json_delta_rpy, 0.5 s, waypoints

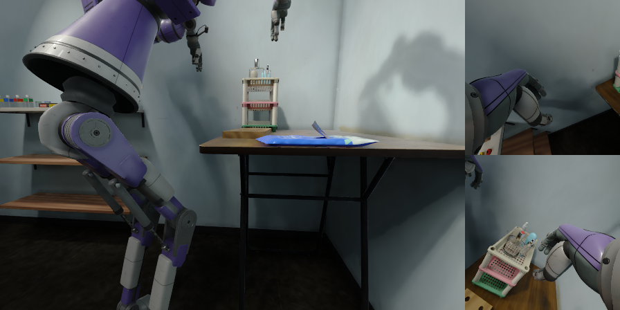R 512 -247 1157, 30 18 -94, 81 48 35, 44, tips 15 17 124, 24 76 125, 7 76 125, -10 40 66. L 524 228 1102, 0 0 -100, -82 -57 0, 43, tips 15 -18 124, 24 -75 125, 6 -76 125, -10 -40 66. Base. Camera -369 -665 806, 80 58 -16, 59 -81 0

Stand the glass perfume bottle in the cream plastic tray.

{"right": {"position": {"x": -2.3, "y": -3.7, "z": 0.0}, "rotation": {"roll": -0.1, "pitch": 0.2, "yaw": 0.0}, "thumb": {"thumb_x": 0.1, "thumb_y": -0.1, "thumb_z": 0.0}, "ring": {"ring_x": 0.0, "ring_y": 0.2, "ring_z": -0.7}}, "left": {"position": {"x": 0.4, "y": 0.3, "z": -0.3}, "thumb": {"thumb_x": 0.3, "thumb_y": 0.4, "thumb_z": 0.0}, "middle": {"middle_x": 0.0, "middle_y": -0.2, "middle_z": 0.0}, "ring": {"ring_x": 0.0, "ring_y": 0.0, "ring_z": 0.1}}, "base": {"forward": 0.0, "left": 0.1, "turn_left": 0.0}}
